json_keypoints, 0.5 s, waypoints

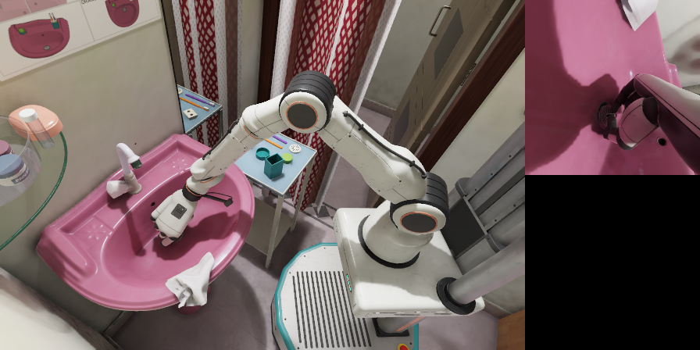R 716 -138 660, 37 -22 -90, 45 89 -3, 0, tips 25 51 154, 26 80 156, 9 64 89, -15 61 80, -31 59 72. Base. Camera 478 379 1572, -8 -65 -75, -100 4 7
{"arm": {"points": [670.9, -111.1, 767.7, 711.2, -146.8, 660.0, 720.3, -128.9, 659.3], "thumb": [24.7, 50.9, 154.2], "index": [26.1, 79.7, 156.4], "middle": [9.1, 64.2, 89.2], "ring": [-14.7, 61.2, 79.5], "little": [-31.2, 59.4, 72.2]}, "base": [0.0, 0.0, 0.000]}

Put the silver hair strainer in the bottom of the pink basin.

{"arm": {"points": [671.0, -111.0, 767.6, 709.1, -151.2, 660.0, 722.6, -124.4, 659.0], "thumb": [24.5, 42.7, 154.3], "index": [24.9, 88.0, 156.6], "middle": [9.1, 62.2, 95.2], "ring": [-14.7, 61.2, 83.5], "little": [-31.2, 58.4, 74.2]}}
